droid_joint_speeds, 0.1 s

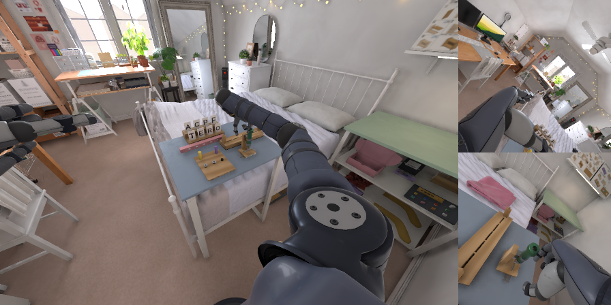R joints 70 59 -57 67 38 -115 107, 525 -595 169, 0 0 -100, -40 -91 0, 30, tips 15 15 124, 14 76 125, 6 44 74, -10 40 66, -22 39 60. L joints 83 16 -48 141 26 -106 148, 419 -31 491, 48 -87 -11, -88 -48 3, 96, tips 15 12 123, 21 -106 124, 4 -106 125, -13 -107 122, -28 -104 102. Torso joints 704. Camera 107 -60 586, 54 -56 -63, -72 -69 0

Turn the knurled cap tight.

[0.11, -0.13, -0.03, -0.31, -0.11, 0.11, -0.15, 0.70, 0.000, 0.000, 0.000, 0.000, 0.000, 0.000, 0.000, 0.000, 0.000, 0.000, 0.000, 0.000, 0.000, 0.000, 0.000, 0.01, 0.00, 0.02, 0.04, 0.02, -0.04, 0.01, 0.00, 0.000, 0.000, 0.000, 0.000, 0.000, 0.000, 0.000, 0.000, 0.000, 0.000, 0.000, 0.000, 0.000, 0.000, 0.000, 0.000]
